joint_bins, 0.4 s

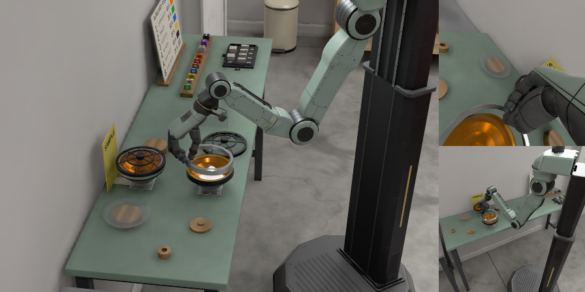R joints 14 18 113 1 -96 -1, 628 -113 146, -4 1 -100, 97 -22 -4, 4, tips 20 43 148, 27 67 149, 5 66 149, -16 61 146. Torso joints 667. Base. Camera 1364 1588 1404, -38 -75 -55, -89 45 -1

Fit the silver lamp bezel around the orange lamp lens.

128 128 127 128 129 128 0 128 128 128 128 128 128 128 128 128 128 128 128 128 128 128 128
